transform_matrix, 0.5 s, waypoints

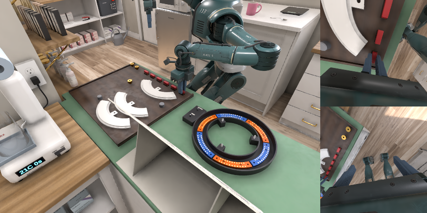R 416 -28 233, 0 0 -100, 0 -100 0, 110. L 273 405 32, 0 -1 -100, -76 -65 1, 12. Base. Camera 380 1133 559, 1 -76 -65, -100 4 -5
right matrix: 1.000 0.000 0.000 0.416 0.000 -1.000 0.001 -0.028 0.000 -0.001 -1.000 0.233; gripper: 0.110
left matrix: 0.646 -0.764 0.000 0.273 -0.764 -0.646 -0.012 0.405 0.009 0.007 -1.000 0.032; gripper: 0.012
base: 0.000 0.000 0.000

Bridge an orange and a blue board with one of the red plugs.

left matrix: 0.646 -0.764 0.001 0.264 -0.764 -0.646 -0.012 0.460 0.010 0.006 -1.000 0.081; gripper: 0.000
